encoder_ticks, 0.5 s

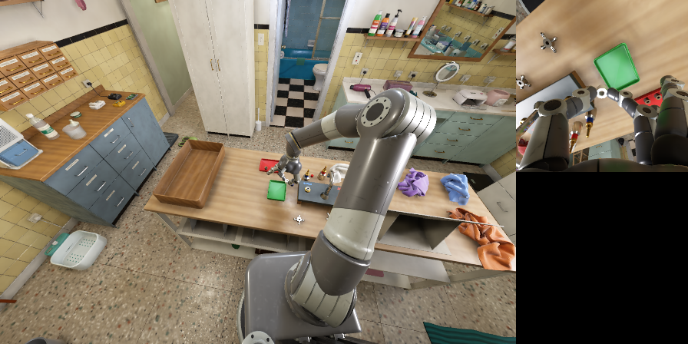R joints 35 41 38 110 -50 48 -32, 572 -44 169, 1 0 -100, 72 70 0, 16, tips 0 -21 175, 30 105 172, 0 18 178, -30 104 172. Torso joints 920. Base. Camera 17 151 924, 63 -4 -77, -7 -100 0
2450,2514,2478,3300,1481,2597,1680,16,0,-21,175,30,105,172,0,18,178,-30,104,172,920,0,0,2048

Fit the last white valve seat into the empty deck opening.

2565,2415,2473,3290,1583,2674,1760,1,0,-12,173,30,95,176,0,3,173,-30,95,175,921,0,0,2048
